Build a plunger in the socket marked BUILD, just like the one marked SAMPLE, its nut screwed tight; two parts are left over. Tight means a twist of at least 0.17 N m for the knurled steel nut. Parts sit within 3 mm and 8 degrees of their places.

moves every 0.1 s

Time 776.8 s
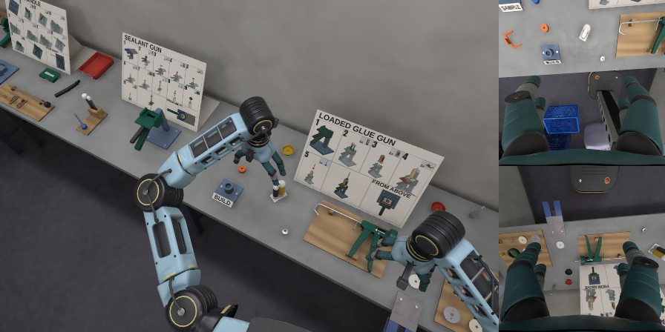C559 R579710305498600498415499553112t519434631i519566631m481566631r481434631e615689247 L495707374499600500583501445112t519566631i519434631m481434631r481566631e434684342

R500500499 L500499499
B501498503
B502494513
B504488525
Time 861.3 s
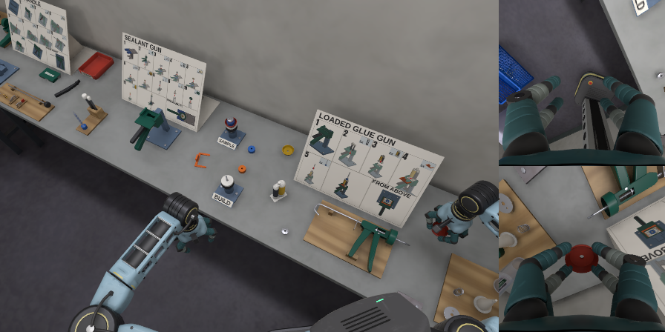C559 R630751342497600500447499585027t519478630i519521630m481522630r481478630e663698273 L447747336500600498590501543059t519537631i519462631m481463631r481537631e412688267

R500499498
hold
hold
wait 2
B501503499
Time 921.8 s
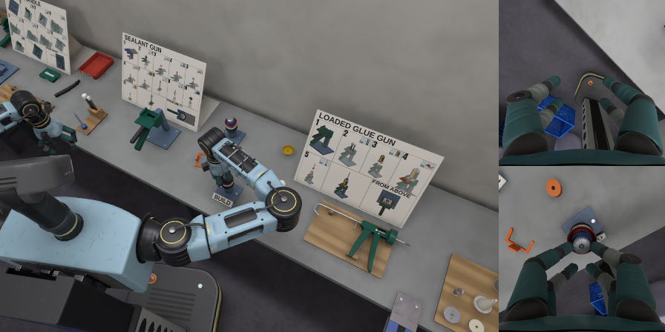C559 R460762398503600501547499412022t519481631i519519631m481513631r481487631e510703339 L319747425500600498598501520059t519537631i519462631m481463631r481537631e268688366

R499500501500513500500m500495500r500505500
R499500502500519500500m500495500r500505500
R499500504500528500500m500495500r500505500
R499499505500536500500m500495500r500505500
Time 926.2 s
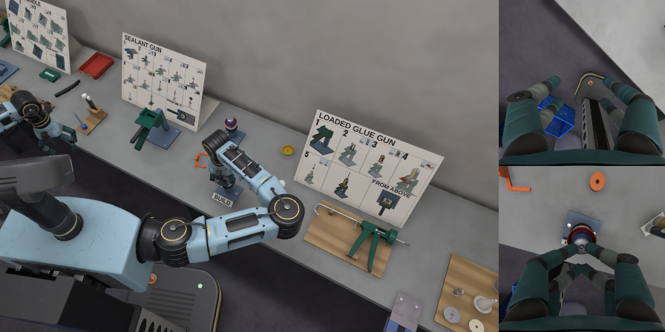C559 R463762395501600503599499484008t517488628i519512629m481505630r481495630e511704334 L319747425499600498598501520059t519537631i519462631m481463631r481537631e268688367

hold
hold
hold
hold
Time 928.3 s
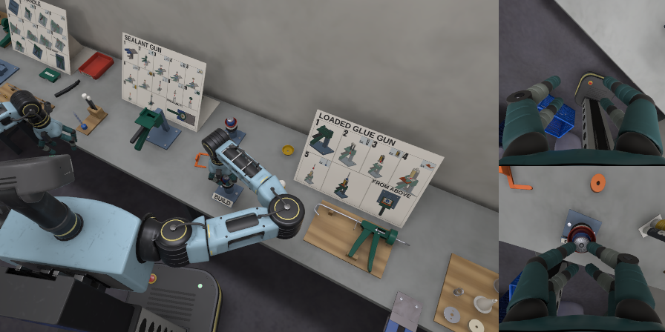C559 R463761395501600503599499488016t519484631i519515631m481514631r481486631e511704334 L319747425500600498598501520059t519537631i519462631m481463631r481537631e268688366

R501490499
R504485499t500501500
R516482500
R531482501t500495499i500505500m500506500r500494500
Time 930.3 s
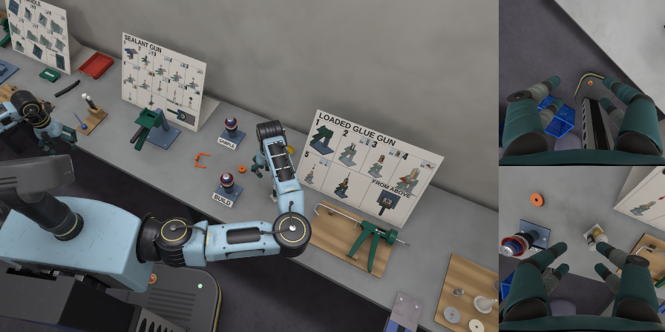C559 R502752397501600503599499488040t519472631i519528631m481528631r481472631e514700321 L319747425499600498598501520059t519537631i519462631m481463631r481537631e268688367

hold
hold
hold
hold
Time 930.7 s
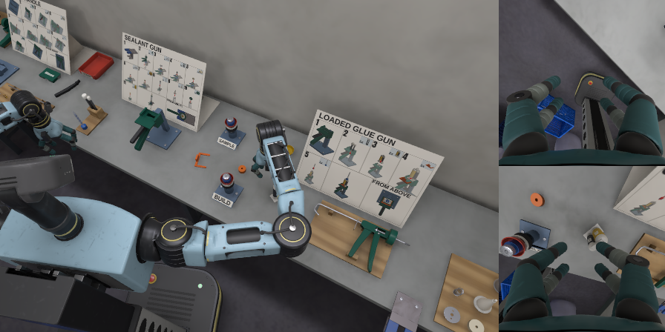C559 R502752397501600503599499488040t519472631i519528631m481528631r481472631e514700321 L319747425499600498598501520059t519537631i519462631m481463631r481537631e268688367

done
